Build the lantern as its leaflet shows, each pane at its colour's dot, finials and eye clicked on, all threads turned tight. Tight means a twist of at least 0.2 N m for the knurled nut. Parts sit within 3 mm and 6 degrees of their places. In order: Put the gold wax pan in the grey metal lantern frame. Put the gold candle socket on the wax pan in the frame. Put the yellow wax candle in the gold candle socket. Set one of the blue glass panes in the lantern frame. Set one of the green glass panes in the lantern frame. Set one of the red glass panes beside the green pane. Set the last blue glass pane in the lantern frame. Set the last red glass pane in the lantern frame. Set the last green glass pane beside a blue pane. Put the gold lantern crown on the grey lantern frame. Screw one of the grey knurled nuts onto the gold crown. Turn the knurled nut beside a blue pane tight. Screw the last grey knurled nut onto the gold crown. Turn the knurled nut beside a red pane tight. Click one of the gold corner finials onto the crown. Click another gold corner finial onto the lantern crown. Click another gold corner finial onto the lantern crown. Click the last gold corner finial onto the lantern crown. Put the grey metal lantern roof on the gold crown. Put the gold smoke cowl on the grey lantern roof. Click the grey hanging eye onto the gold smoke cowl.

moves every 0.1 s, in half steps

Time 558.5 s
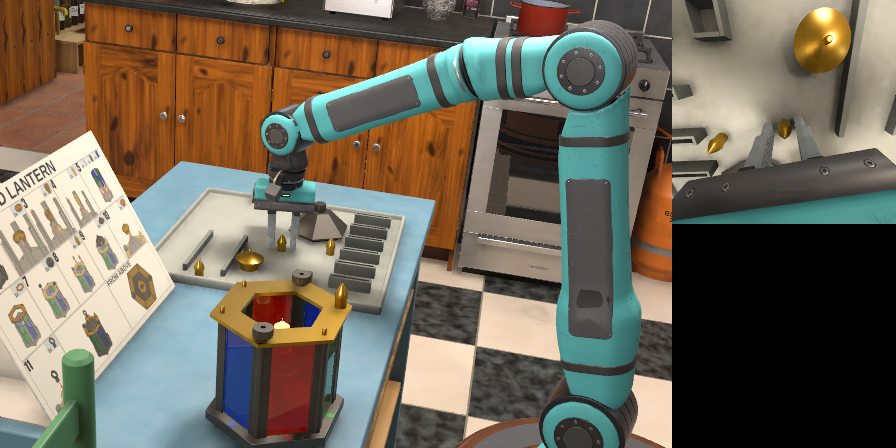C524 R487682633500600500400500499026

hold
hold
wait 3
R502480498
R502458496
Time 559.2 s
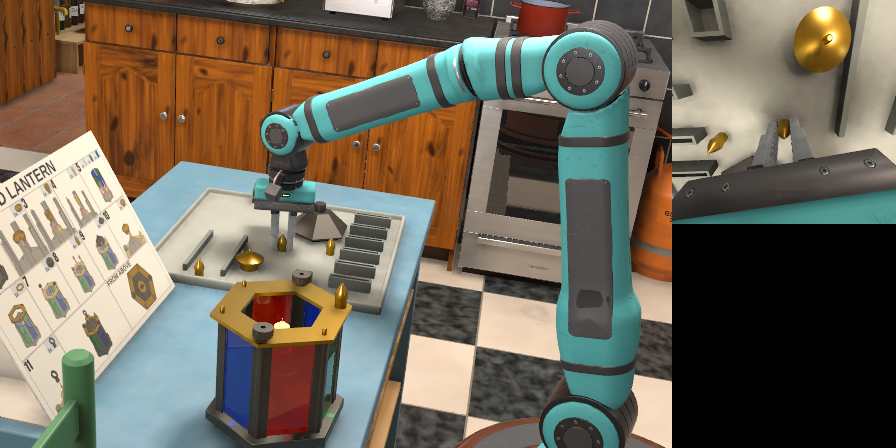C524 R487682633501600500400501499017

R500430488
R500412474
R499410442
R497414412
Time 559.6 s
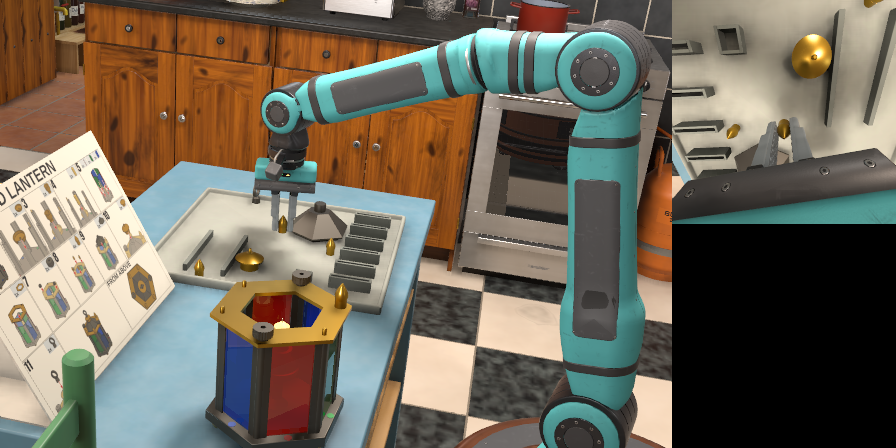C524 R487669629500600500400500499017

R495428388500498500500
R493440376
R494450368
R492454366498498500500
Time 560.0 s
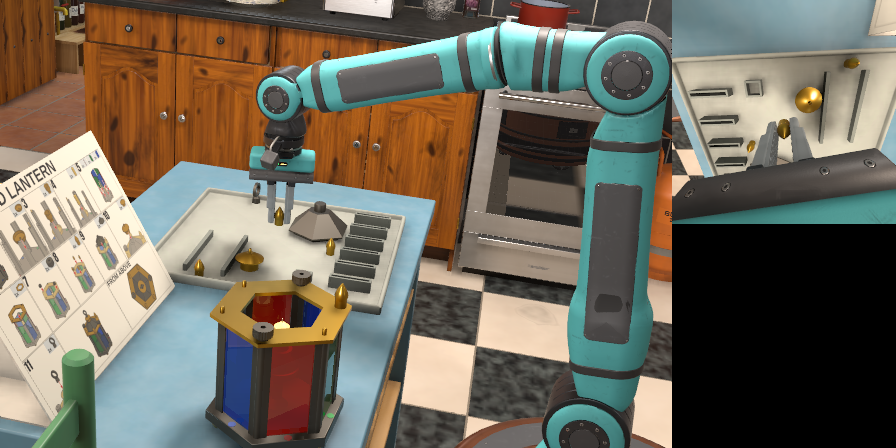C524 R485659610500600501400500498017

R495454364
R493454366498498500500
R493454364
R494456364498498500500
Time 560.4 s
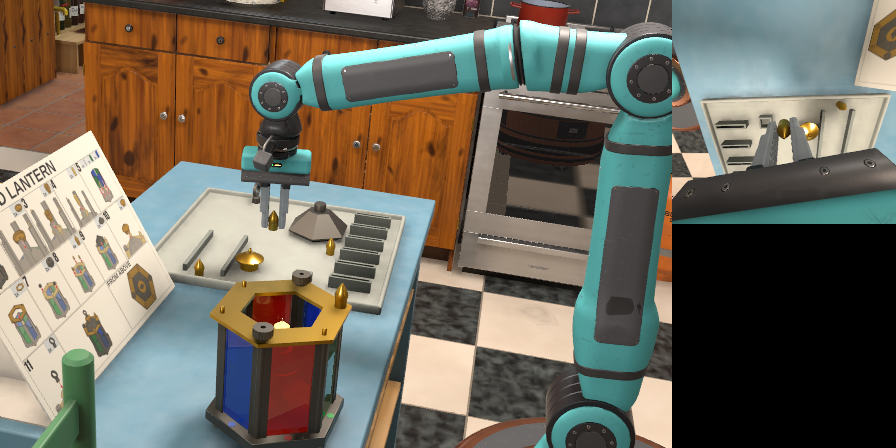C524 R484651587501600501400501497017

R494454364
R494454366498498500500
R493456366
R493456366498496500500
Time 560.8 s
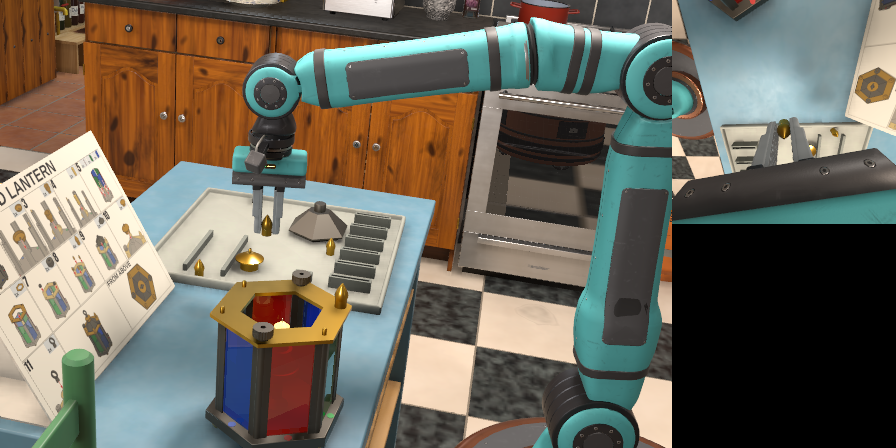C524 R482644565501600500400501496017

R493456364
R494456364
R493456363498498500500
R493458365
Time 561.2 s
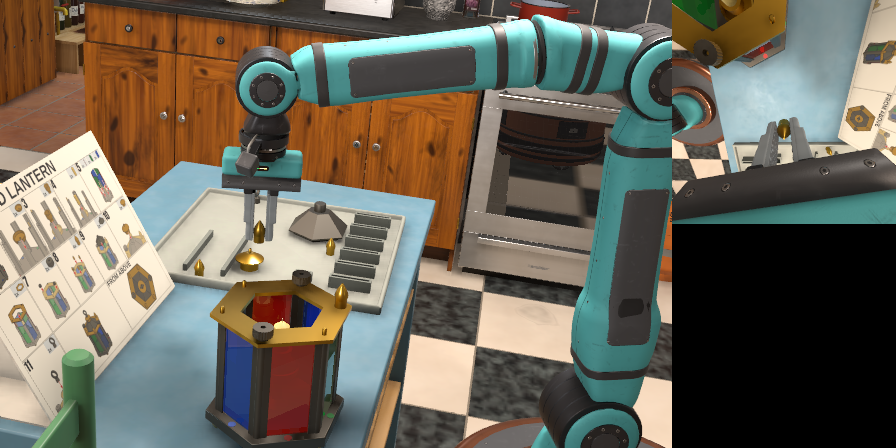C524 R481637542501600501400501495017

R491462363498498500500
R492470367
R495492389498498500500
R497512420
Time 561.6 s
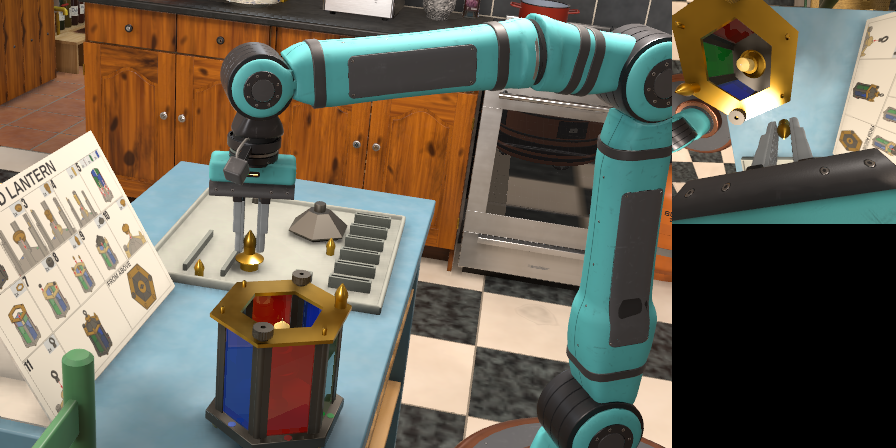C524 R480632520501600501400501494017

R499524454
R499524478
R500518494
R500512500
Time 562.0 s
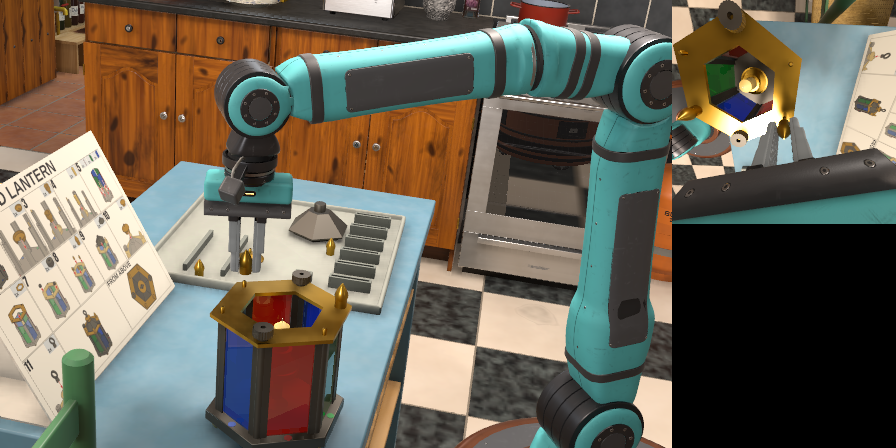C524 R479636514501600500400501493017

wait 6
R502498502
hold
hold
R502498502
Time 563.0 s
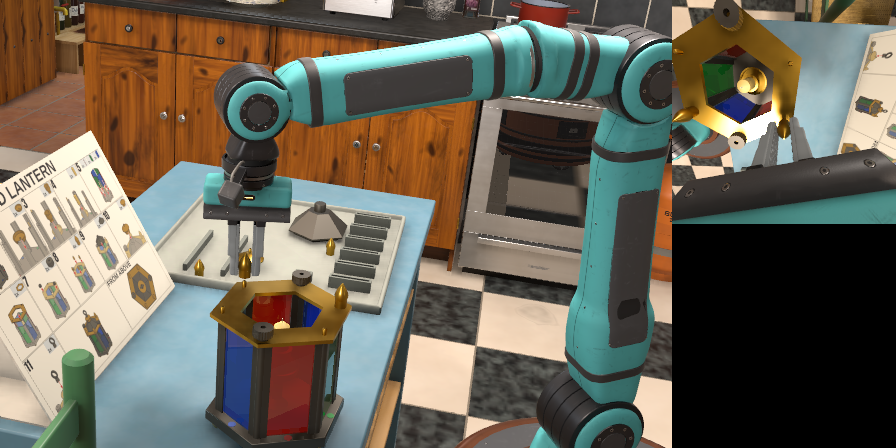C524 R479637515501600500400501493017

R502502502
R502506502
R502510500
R502510500
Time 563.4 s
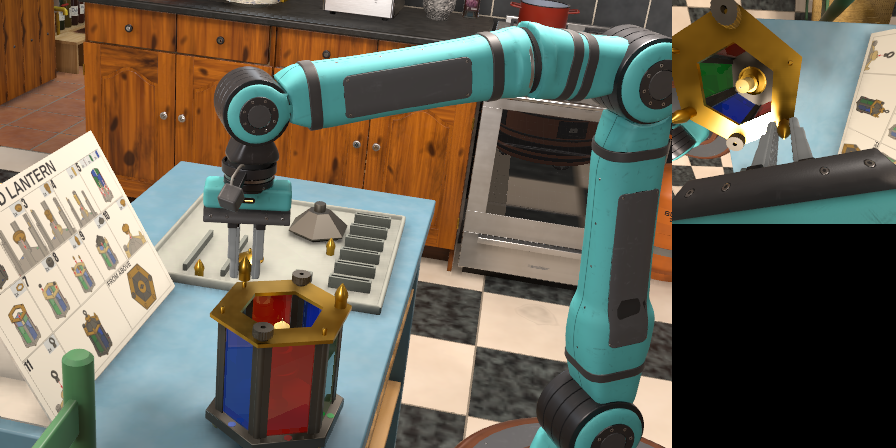C524 R479639515501600500400501493017

R502510500
R502508500
R502510502
R502510500
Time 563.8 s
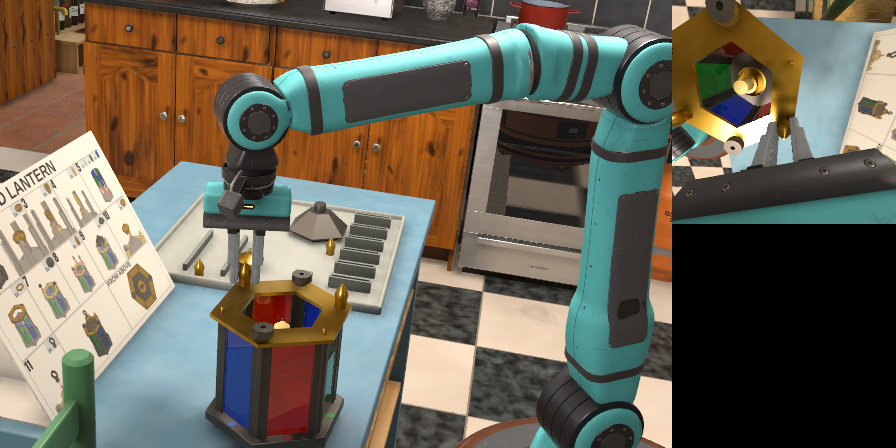C524 R479640515501600500400501493017

R502510500
R502510502
R502514502
R502516502
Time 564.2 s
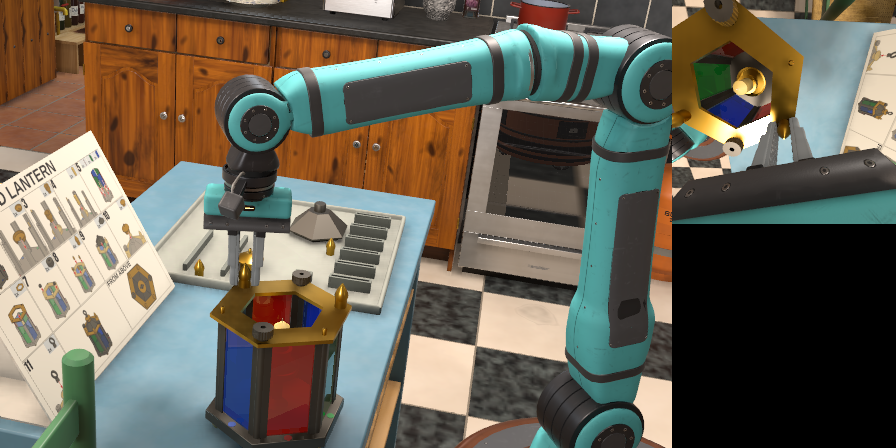C524 R479641515500600499400500493017

hold
hold
R502506502
R502500502500500498513
R502498502
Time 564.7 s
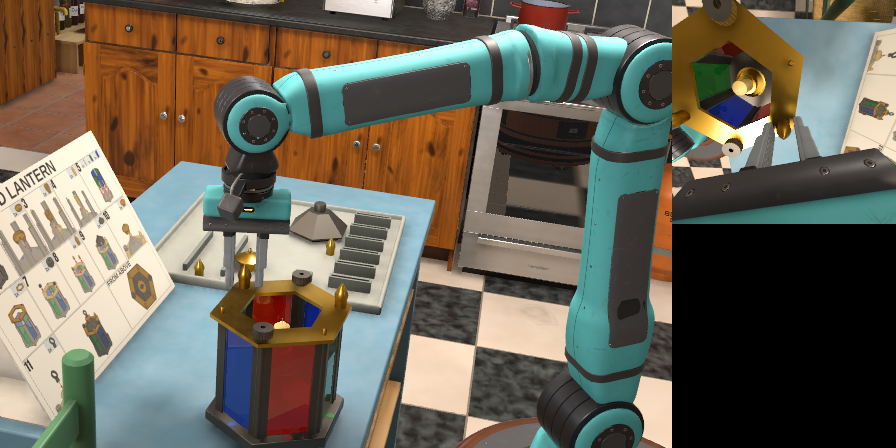C524 R479642515501600499400501493030

hold
hold
hold
hold
R502478500
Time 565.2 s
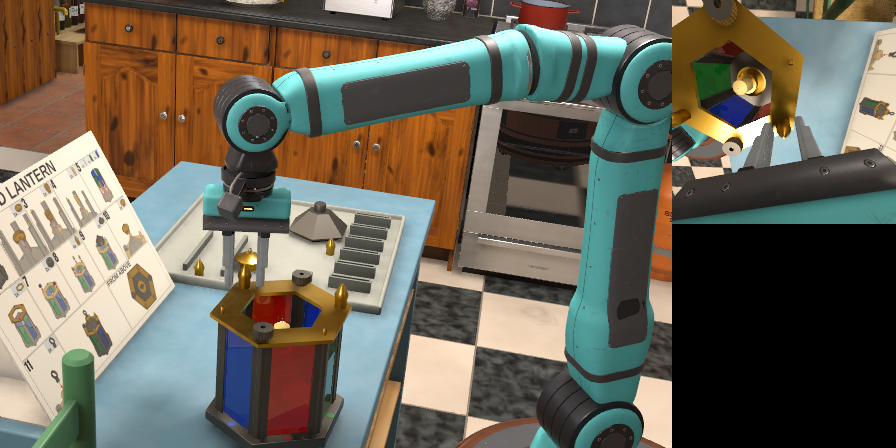C524 R479641515501600499400501493030

R502458500
R502428500
R503412508
R511420539500496500500
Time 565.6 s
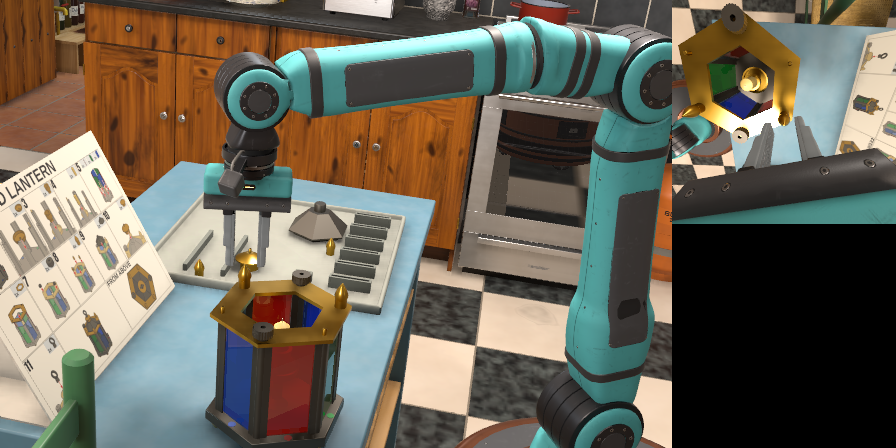C524 R479632515501600499400501493030

R521444576500490500500
R530482609500488500500
R535510624500486502500
R536530629502486500500
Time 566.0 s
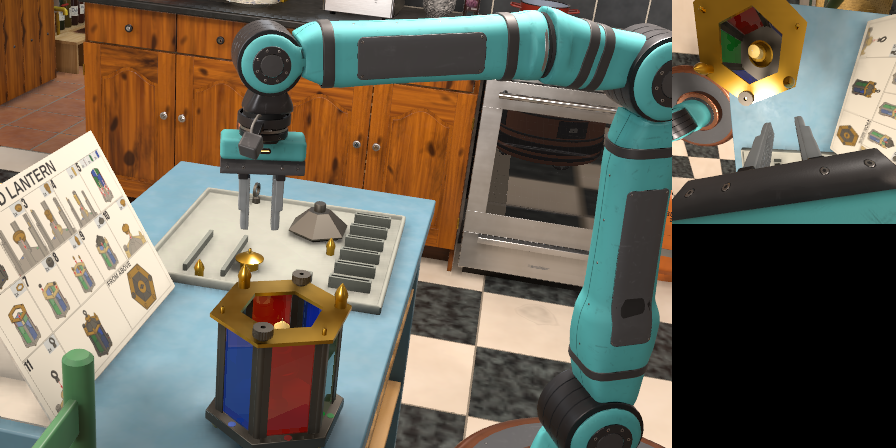C524 R483626530501600499401501487030

R536538630502486500500
R535542629502486500500
R536542630502486500500
R536542629502486500500
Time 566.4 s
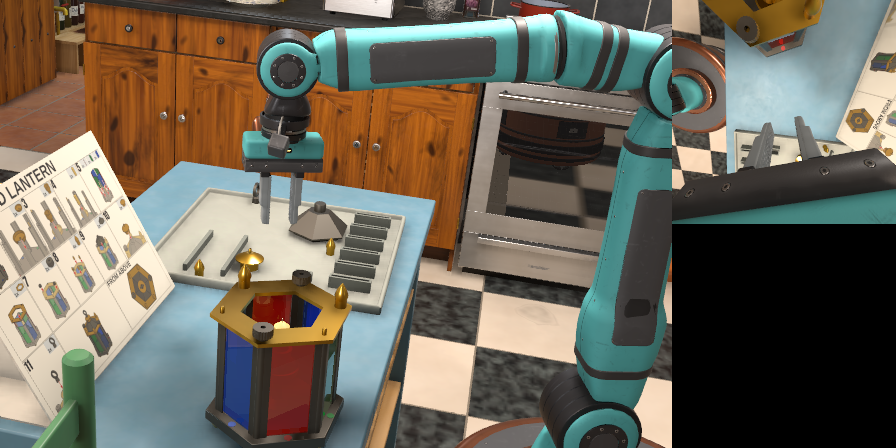C524 R489633552501600499402501479030

R538542629502486500500
R537542630502486500500
R537542629502486501500
R537544629502486501500
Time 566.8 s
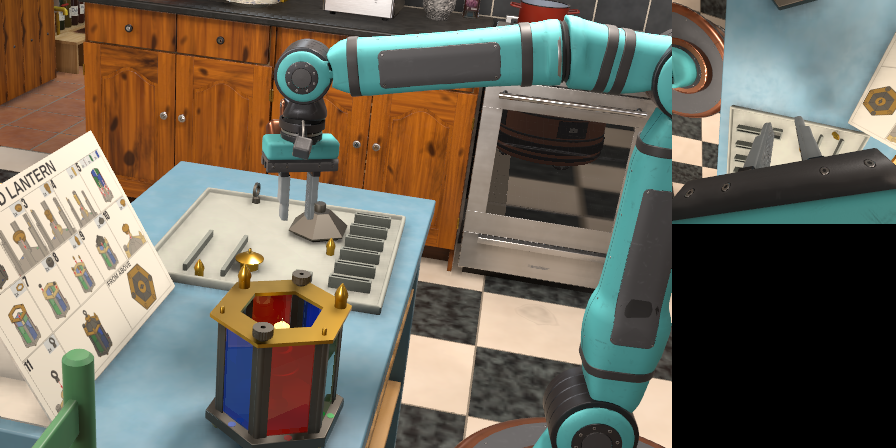C524 R494640573501600499404501471030

R534542629502486501500
R536542629502484501500
R535542629502484501500
R537542629502486501500
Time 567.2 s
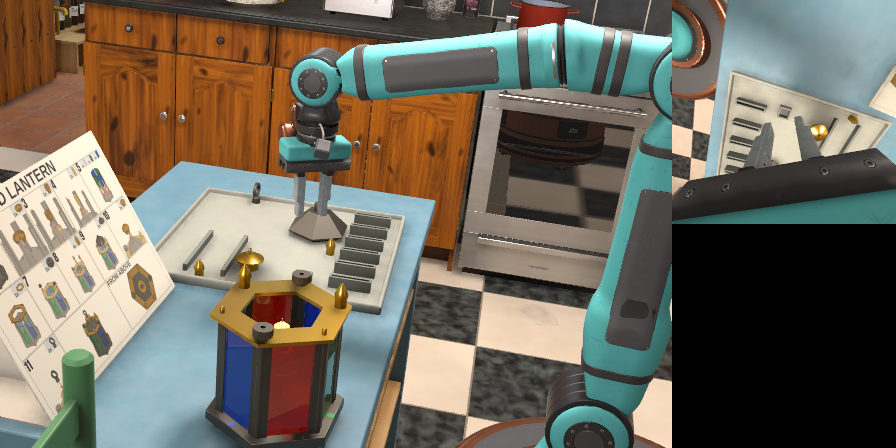C524 R500648595501600499407500463030

R536542629502486501500
R536544629502486501500
R535546627502486501500
R533556622502486501500
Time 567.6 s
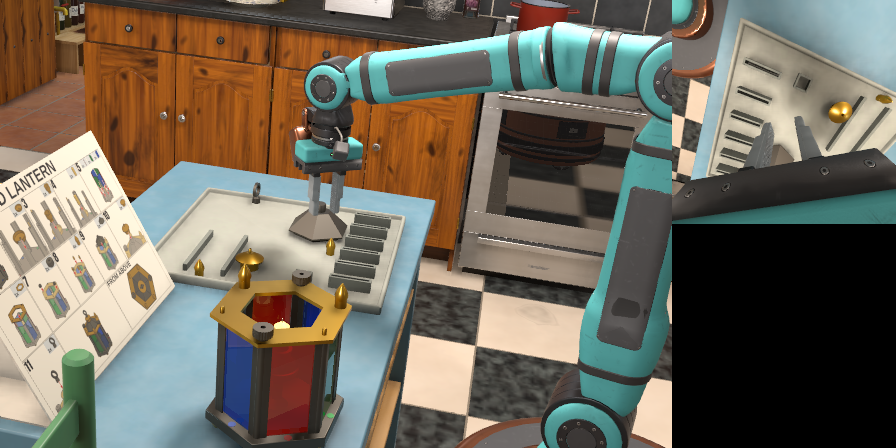C524 R506655616500600499411500455030

R531566612502488501500
R525570586503490499500
R518566555
R509550528
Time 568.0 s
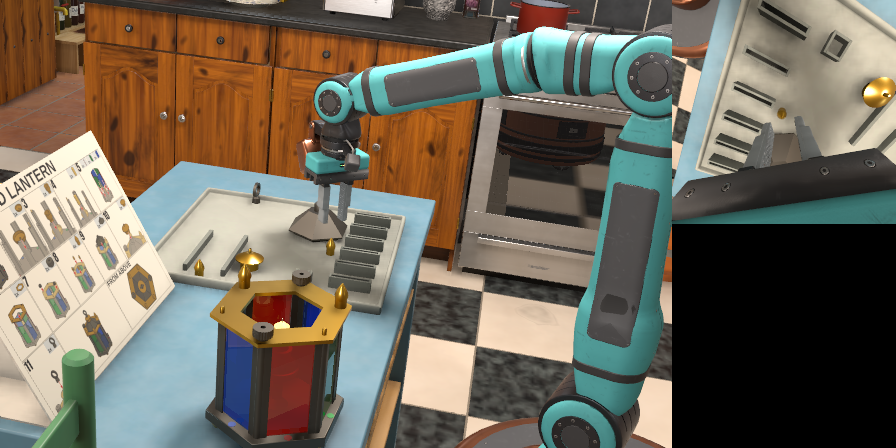C524 R510666632500600499413500450030

R506536510502498501500
R502522504
R502512501
hold
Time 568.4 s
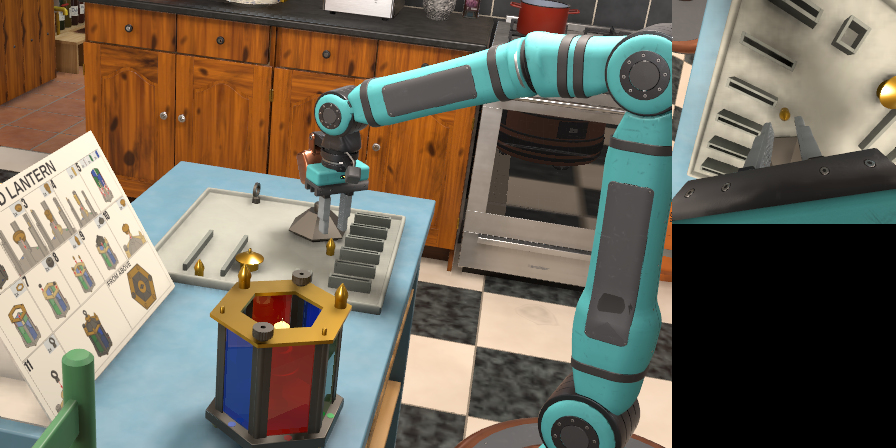C524 R510672634500600500414500449030

hold
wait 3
R502498497
hold
hold
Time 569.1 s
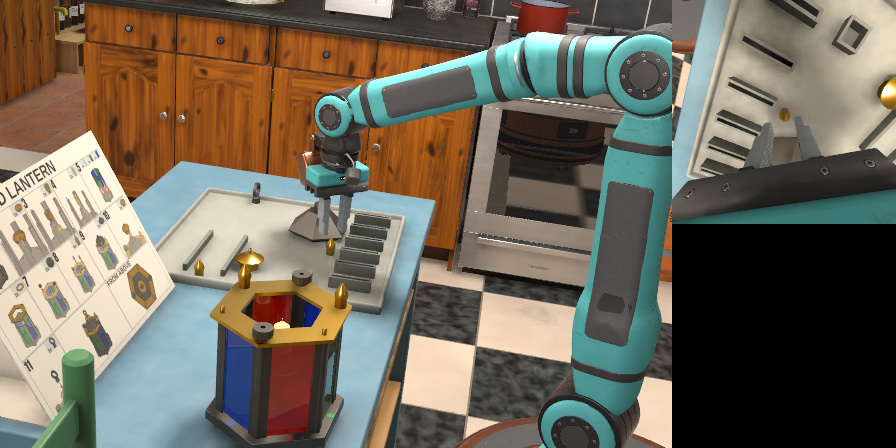C524 R510672634500600500414500449030

R502496497
hold
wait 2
R501508498
R501520498
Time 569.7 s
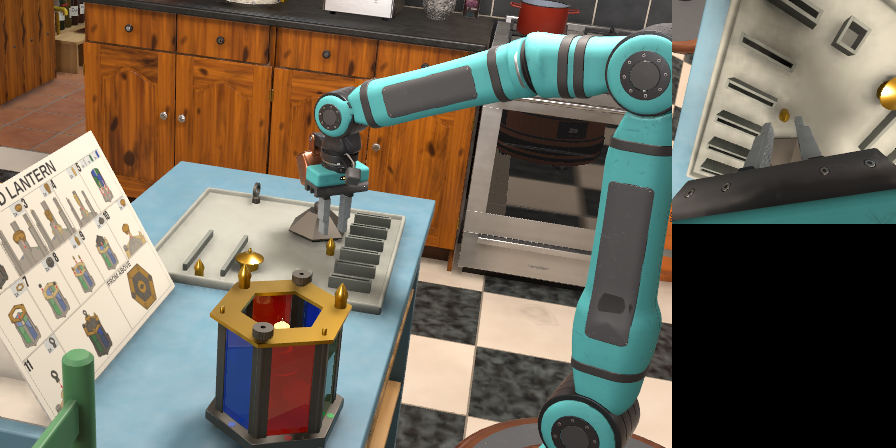C524 R510672633500600500414500449030

R501536498
R501544498
R503542499
R503534499
